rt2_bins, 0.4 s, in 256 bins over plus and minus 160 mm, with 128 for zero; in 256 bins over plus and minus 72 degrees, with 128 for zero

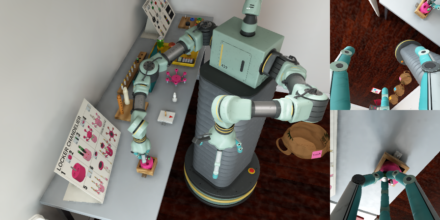R 620 -107 80, 0 0 -100, -50 87 0, 10, tips 0 -13 146, 11 6 146, -12 7 146. L 556 260 401, 0 0 -100, 0 -100 0, 142, tips 0 82 147, 71 -41 147, -71 -41 147. Base. Camera 1080 540 1236, -48 -50 -72, -70 71 -2

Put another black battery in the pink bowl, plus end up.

0 128 128 122 128 128 128 255 128 128 128 128 128 128 128 128 128 128 128 128 128 128 128 0 128 128 128 128 128 128 128 128 128 128 128 128
